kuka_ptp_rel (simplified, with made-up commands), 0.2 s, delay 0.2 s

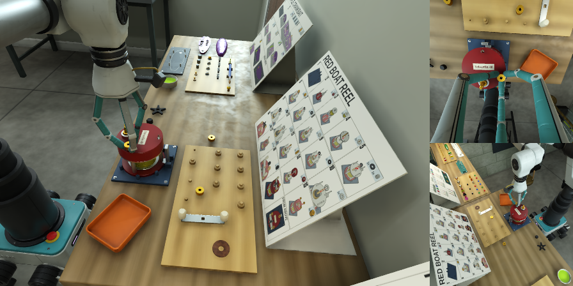R joints 113 36 -97 130 102 -84 -152, 458 -51 112, 0 0 -100, -44 -90 0, 14, tips 0 -12 199, 11 6 199, -13 8 199. Torso joints 260. Base. Camera 662 -470 530, -2 73 -68, 99 8 6

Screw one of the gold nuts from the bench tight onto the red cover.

PTP_REL {A1 1.58, A2 -0.48, A3 -1.56, A4 -0.35, A5 1.13, A6 1.17, A7 24.59}
GRIP(0.0)
